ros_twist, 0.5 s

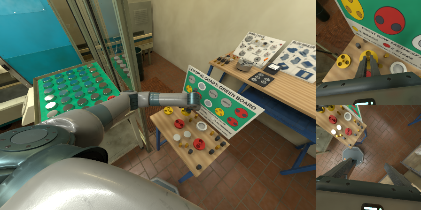R 333 -361 484, 0 0 -100, 0 -100 0, 128. L 681 49 104, 47 7 -88, 16 -99 0, 13. Base. Head 25 50. Camera 126 30 763, 58 27 -77, 42 -91 0

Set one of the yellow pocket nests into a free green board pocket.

right_twist: {linear: {x: 0.000, y: -0.001, z: 0.000}, angular: {x: 0.00, y: 0.00, z: 0.00}}
right_gripper: {position: 0.128}
left_twist: {linear: {x: -0.058, y: 0.061, z: 0.053}, angular: {x: 0.00, y: 0.00, z: 0.05}}
left_gripper: {position: 0.000}
cmd_vel: {linear: {x: 0.000, y: 0.000}, angular: {z: 0.000}}
head: {pan: 0.00, tilt: 0.00}
